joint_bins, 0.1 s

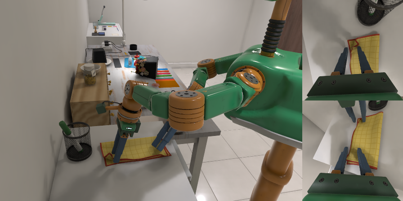R joints 69 -14 -97 91 -141 48 69, 269 260 34, 18 73 -66, 79 -50 -35, 30. L joints 113 78 -123 108 -106 77 81, 357 371 28, 16 23 -96, 74 -67 -4, 30. Torso joints 798. Camera -5 765 523, 46 -74 -49, -84 -55 5

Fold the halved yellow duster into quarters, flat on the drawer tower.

126 128 127 125 131 121 124 96 127 127 127 127 127 131 127 95 128
